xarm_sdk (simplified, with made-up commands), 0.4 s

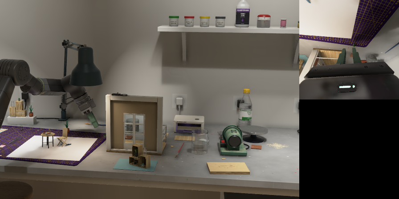R 746 -222 76, 14 -43 -89, 95 32 0, 20. Base. Camera -1122 -943 624, 95 23 -21, 24 -97 1
arm.set_servo_cartesian([746.1, -222.4, 76.0, -179.7, 26.7, 108.8])
arm.set_gripper_position(155)
base.move(0.0, 0.0, 0.0)

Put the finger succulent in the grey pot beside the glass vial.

arm.set_servo_cartesian([773.2, -232.3, 59.6, -180.0, 26.1, 105.2])
base.move(0.0, 0.1, 0.0)
